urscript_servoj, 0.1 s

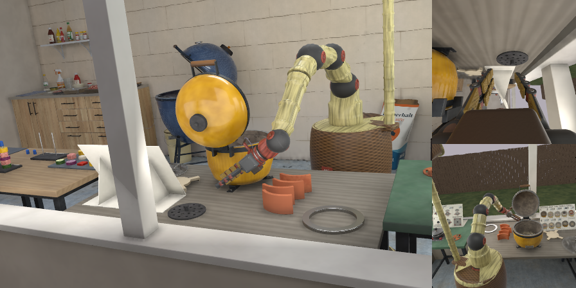R joints -15 48 27 58 -67 62 -58, 826 -21 126, 32 -76 -57, 91 41 -4, 54. Torso joints 193. Base. Camera 1833 1170 671, -62 -74 -25, -75 66 -11
servoj([-0.2596, 0.8309, 0.4632, 1.0120, -1.1685, 1.0816, -1.0180])
rq_move(151)
set_torso([0.193])
set_base([0.000, 0.000, 0.0000])

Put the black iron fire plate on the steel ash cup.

servoj([-0.2144, 0.9715, 0.4275, 0.8870, -1.2484, 1.0715, -1.0059])
set_base([0.000, 0.000, -0.0001])
